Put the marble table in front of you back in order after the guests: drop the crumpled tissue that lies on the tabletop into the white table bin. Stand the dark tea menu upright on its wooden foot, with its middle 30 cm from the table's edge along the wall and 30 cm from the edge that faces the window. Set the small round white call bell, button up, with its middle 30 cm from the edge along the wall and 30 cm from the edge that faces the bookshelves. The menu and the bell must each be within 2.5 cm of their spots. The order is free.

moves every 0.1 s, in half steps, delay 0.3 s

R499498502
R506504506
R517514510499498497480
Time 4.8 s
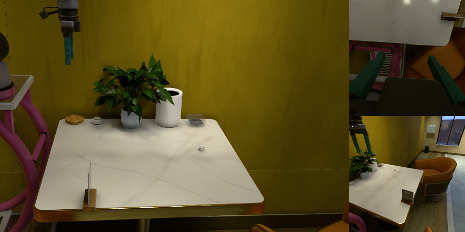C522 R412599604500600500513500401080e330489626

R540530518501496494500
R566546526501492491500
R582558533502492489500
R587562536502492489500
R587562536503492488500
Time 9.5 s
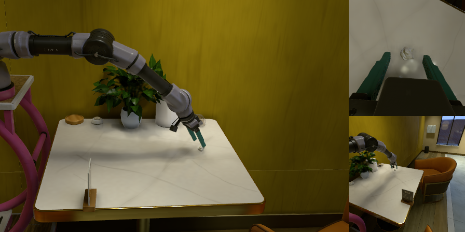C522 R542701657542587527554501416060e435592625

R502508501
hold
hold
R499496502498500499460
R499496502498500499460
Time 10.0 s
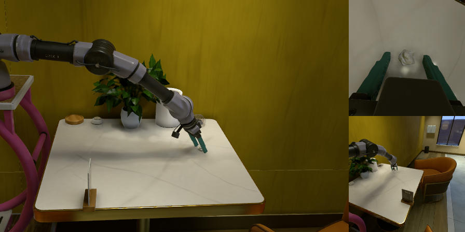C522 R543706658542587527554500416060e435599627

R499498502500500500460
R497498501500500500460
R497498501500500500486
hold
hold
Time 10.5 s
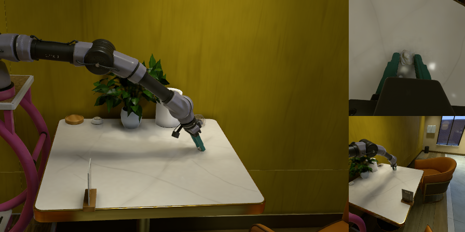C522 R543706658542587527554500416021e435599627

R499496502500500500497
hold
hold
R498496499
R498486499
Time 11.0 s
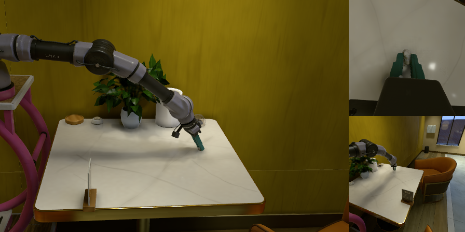C522 R543706658542587527554500416012e435599627

R496474500
R492454498
R490444494
R490448494
R489466496
R492482498
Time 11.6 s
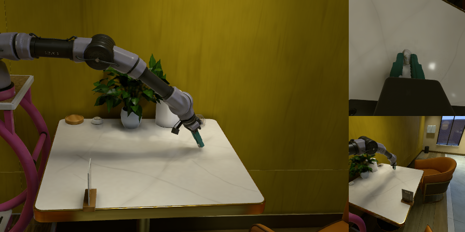C522 R543700658542587527554500416012e435594626

R497490501
hold
hold
R492490514499496502500
R486480533499490502500
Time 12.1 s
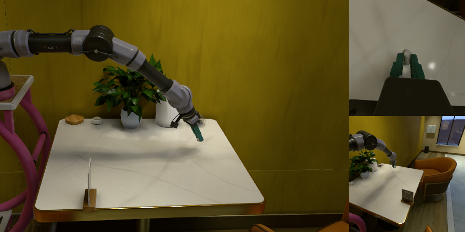C522 R541694657542587527554500416012e435585625

R476462562495482504500
R469450582494476506500
R463438596493472508500
R461438595493472508500
R464434599493472508500
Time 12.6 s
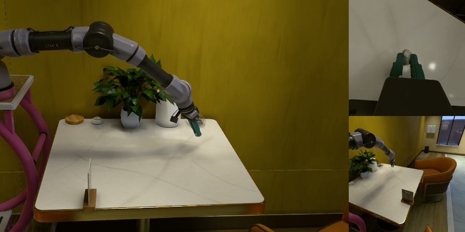C522 R538689665538588529561500421012e434582627

R465434597493472508500
R466434596494472506500
R464434595493474505500
R462440598493472505500
R460446602493472505500
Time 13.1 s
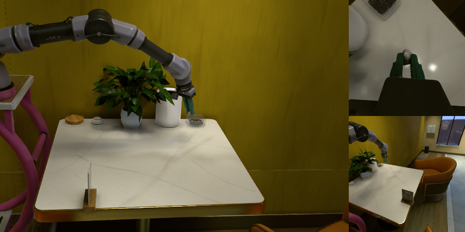C522 R529674690524592531578500438012e432572640

R458454601490472506500
R453460602490472506500
R446474598491472504500
R444486585492476502500
R451502557495484501500
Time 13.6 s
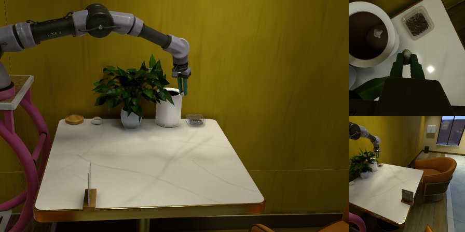C522 R519660715513595528591500459012e428569655

R464510530497490501530
R481508510
R491500504
hold
hold
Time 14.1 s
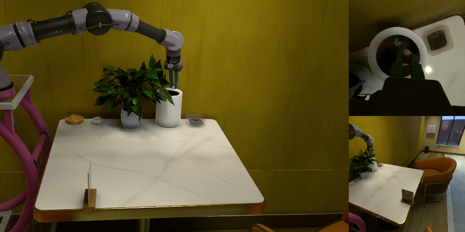C522 R508660731507597525597500474012e424569667

R498498499
hold
hold
hold
R498498499
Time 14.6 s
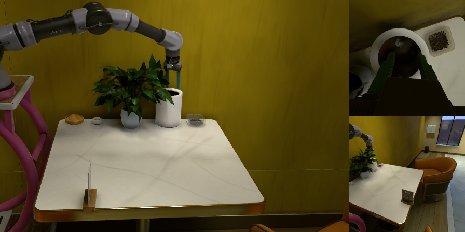C522 R508660731507597525597500474042e424569667

hold
R499498497
R498498499
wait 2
R506486497
R519474490
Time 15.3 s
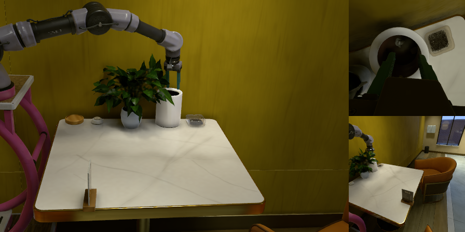C522 R508660731507597525597500474042e424569667

R537462468499498502500
R546458444497498501500
R543464414497496501500
R527472400498494499500
R512482387500494500500
R496486387500494500500
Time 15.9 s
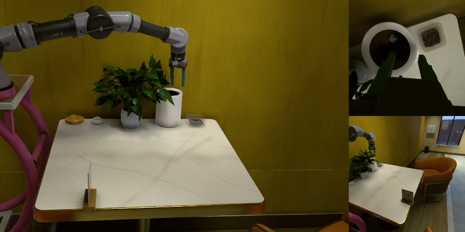C522 R516653723506597524597500475042e426574664

R485492385500494500500
R477494388500494500500
R469496390503494499500
R463498391503494499500
R459500391503494499500
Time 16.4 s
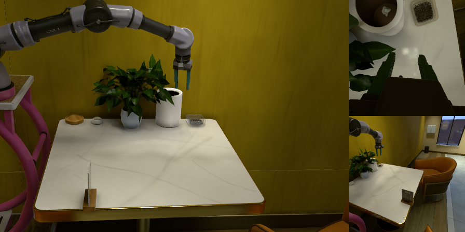C522 R518650697505597524598500480042e427561648

R454502395502492501500
R451502396502494501500
R450502398503494499500
R449502397503494499500
R446502397504494500500
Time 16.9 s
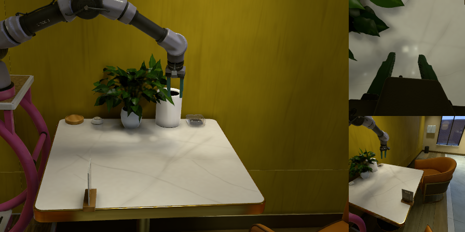C522 R509650669504596527599500486042e422546626

R444502401504494500500
R443504398503494499500
R443504403503494499500
R442504400504494500500
R443504403504494500500
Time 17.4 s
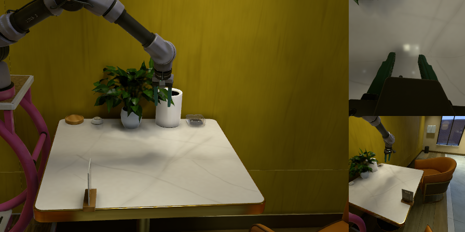C522 R496652642503595530600500491042e414537606

R441506402503494502500
R442506404503494502500
R441506402504494500500
R440506403503494499500
R441508402503494499500
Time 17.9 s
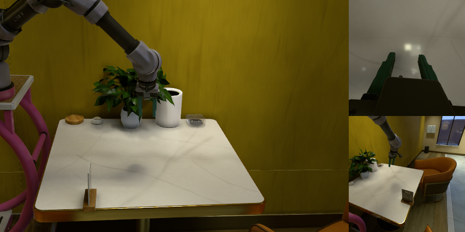C522 R482654616501594533600500496042e405533588

R442508404504494500500
R441510402504494500500
R440508403503494502500
R441510402503494502500
R443512403503494499500
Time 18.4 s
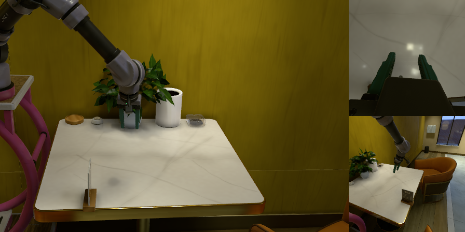C522 R466656588500593537600500502042e391534568

R444512401503494499500
R446512402503494499500
R447516400503494502500
R451518400503494502500
R459520407502494501500
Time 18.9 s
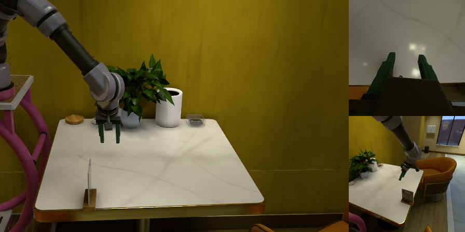C522 R453659565498592540600500507042e383537557

R470518427501494498500
R483512453
R494506478500498500500
hold
hold
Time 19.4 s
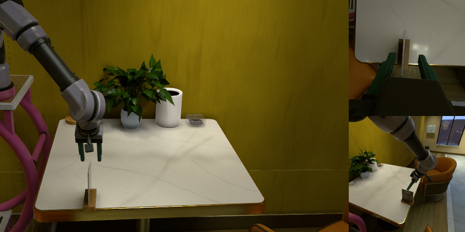C522 R442665541495591542599500512042e377545546

hold
hold
hold
R499496506
hold
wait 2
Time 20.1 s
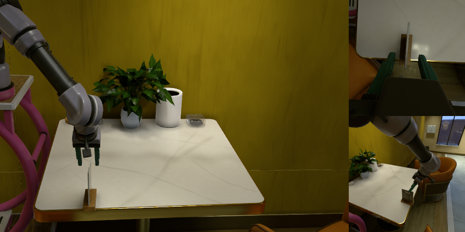C522 R441666538495590542599500513042e377547545

R497506505
R497518510
R496540519
R497554526
R495558529
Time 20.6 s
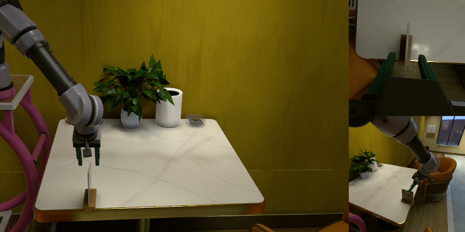C522 R441667539495591542599500513042e377547545

R495548525
R494536518
R497524512
R496510507
R498502503
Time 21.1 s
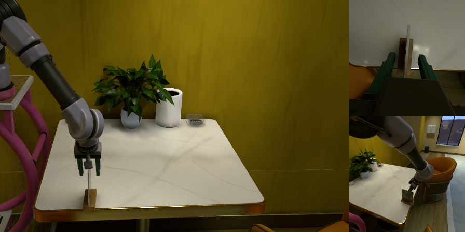C522 R441680545494590542599500513042e380553544

hold
R499498502500500500460
R497496501500500500460
R497496501500500500460
hold
hold
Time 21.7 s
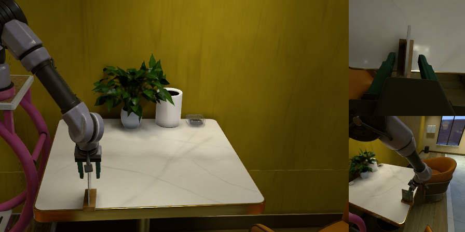C522 R441683546494590542599500513042e380555543

R499498502500500500481
R499496502
R499484502
R499468502
R499458502
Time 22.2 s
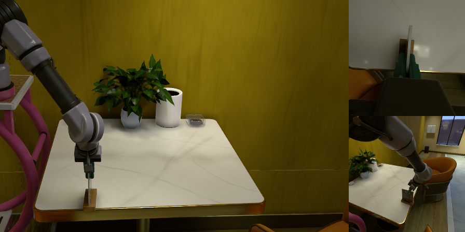C522 R441682546494590542599500513004e380555543

R497460501
R497474501
hold
hold
hold
